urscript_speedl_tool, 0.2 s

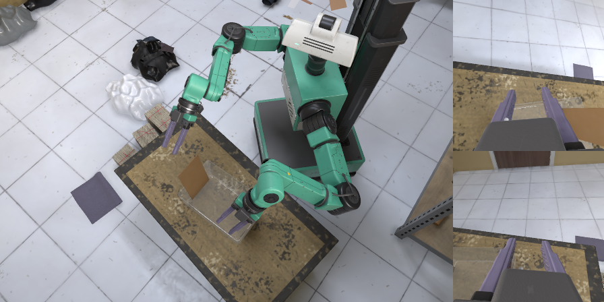R -232 1022 533, -43 60 -67, -77 14 62, 40. L -41 1035 266, -55 81 -22, -72 -33 61, 40. Camera 1618, -3 89 45, 100 4 0

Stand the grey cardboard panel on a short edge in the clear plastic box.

halt
